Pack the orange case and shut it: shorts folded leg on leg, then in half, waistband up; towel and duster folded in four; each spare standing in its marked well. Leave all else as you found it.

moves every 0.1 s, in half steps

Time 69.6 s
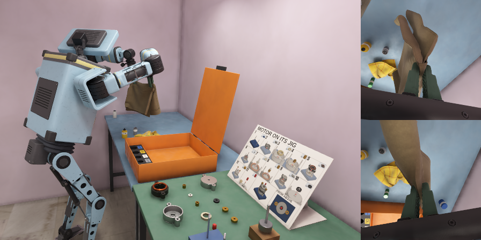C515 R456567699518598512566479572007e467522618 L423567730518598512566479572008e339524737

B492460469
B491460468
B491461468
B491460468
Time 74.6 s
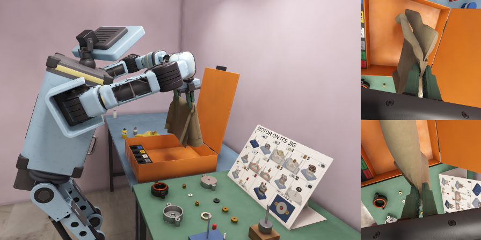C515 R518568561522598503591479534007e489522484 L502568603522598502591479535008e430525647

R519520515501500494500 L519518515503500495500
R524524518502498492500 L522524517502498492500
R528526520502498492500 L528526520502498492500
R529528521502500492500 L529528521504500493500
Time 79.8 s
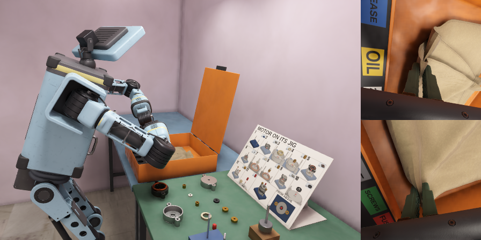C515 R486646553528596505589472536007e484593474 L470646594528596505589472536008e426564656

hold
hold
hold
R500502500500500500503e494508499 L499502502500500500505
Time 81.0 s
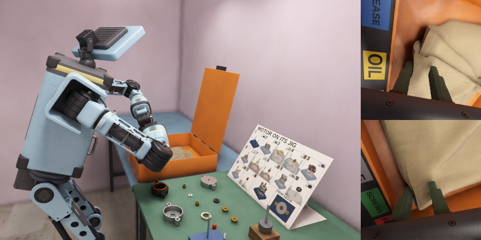C515 R486648553528596505589472536030e481596473 L470648595528596505589472536030e426565656

R499486502 L502486501
R499470502500500500503 L503472499500500500503
R502450501 L501454498
R500440500499498502500 L498442499500498500505
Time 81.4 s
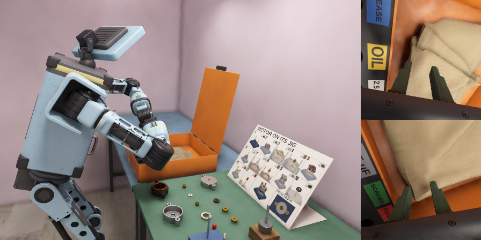C515 R486640553528596505589472536033e483594474 L470640594528596505589472536035e426562657

R501430498498490503500 L498430503498490503500
R500426496496480507504 L494426506498478508500e499454506
R504422489497472510500 L491424511497470510500e496452507
R505426482496468511500 L485426514496468511504
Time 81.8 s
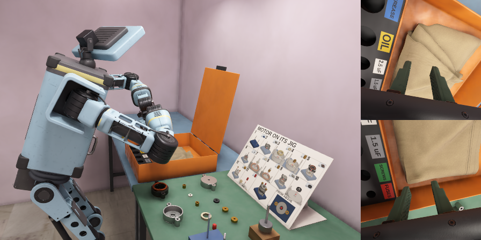C515 R486626552523597507585477548037e486587473 L469626596523597507584477548035e425552659

R508432477494466510500 L482430520494466510500
R508438474494466510504e516454477 L481436521495466509500
R508446474494466510500e516446472 L481444521495468509500
R509452475495466509500e516442472 L484450521495468509503
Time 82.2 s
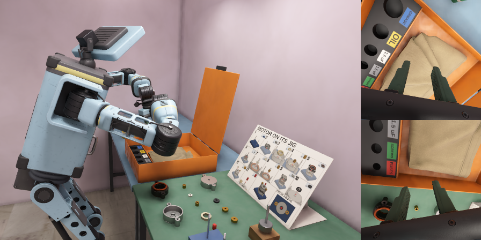C515 R488611546513599508569486571041e490577468 L464611601513599507569485571042e420546662

R511458476494466506500e510450474 L486456517496468507500
R511460476495466504505e507456476 L487458518497470505500
R512458475496466502500e503460474 L487456518496470502500
R510462474496466502500e501468478 L486460517496470502500
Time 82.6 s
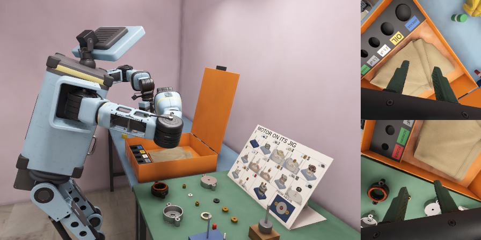C515 R490602540509599507548490587046e492567462 L461602605509599507551490585042e416541665

R512462475496464502500e500462475 L486460517496472502500
R515464474496464502504e499456474 L487462518496472502503
R516466472496466502500e498464476 L487464518496470502500
R514468471494466503503e497476477 L487466518496470502500
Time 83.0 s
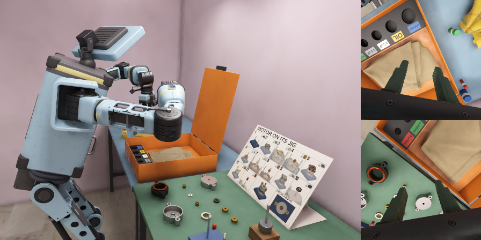C515 R493595534505600506524493597053e491559457 L458594608506600505532493595045e411537667

R515472469494466503500e497482482 L486468517496470502500
R517472470496466502500e494474478 L487468518496470502500
R517478470496464502500e494478478 L486476517496470502500
R518476469495464501504e493482480 L486476517496470502504
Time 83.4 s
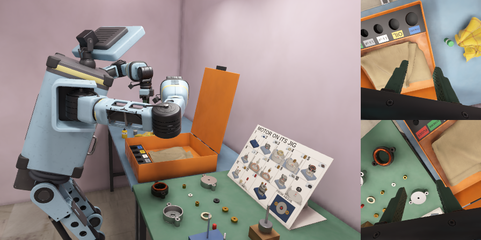C515 R497589528502600504497496600057e490554452 L455587612503600504509496599045e407535670

R519482467495464501500e492480477 L487480518496470502500
R521486468496466502500e491472476 L487482518496472502500
R517492470496470502500e491482479 L488490516496474502500
R515492474497474501503 L490490513496478502500
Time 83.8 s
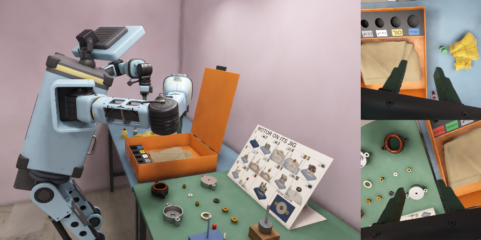C515 R500586521501600501473499596060e488550447 L453584616501600501489499599049e402534672

R512498479497480501500 L493496512496482502500
R508500486497486501500 L495498509499488502500
R504500493
L499500502500498500500
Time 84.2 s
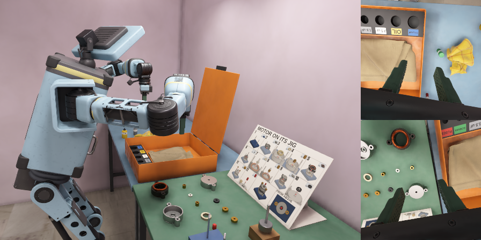C515 R502586519500600500465500594060e488550445 L452583617500600500482500598049e400534673

R500500500500500500500
R500500500
hold
B500498500
B500496500
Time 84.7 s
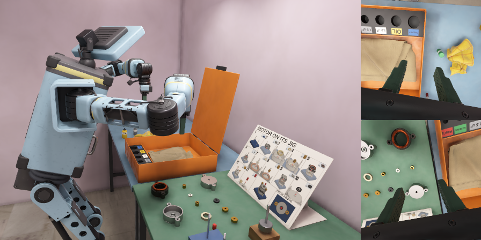C515 R502586518500600500465500594060e488550445 L452584617500600500481500598049e399534673

B500493500
B500492500
B500492500
B500493500
